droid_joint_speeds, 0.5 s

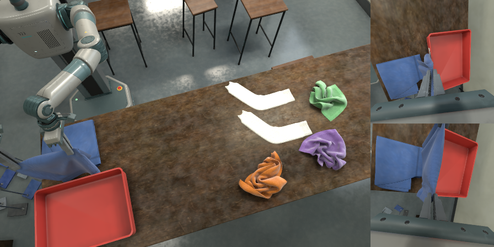R joints 108 15 -90 53 -85 88 -51, 822 -109 296, 28 9 -96, 96 0 28, 7. L joints 108 15 -91 53 -85 88 -52, 823 112 297, 28 -8 -96, 96 0 28, 7. Torso joints 716. Base. Camera 1253 529 1238, -40 8 -91, 27 96 -4

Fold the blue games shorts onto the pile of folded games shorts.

[-0.05, 0.17, -0.03, 0.43, -0.11, -0.15, 0.26, 0.97, -0.04, 0.17, -0.03, 0.44, -0.12, -0.16, 0.27, 0.96, 0.000, 0.000, 0.000, 0.000]
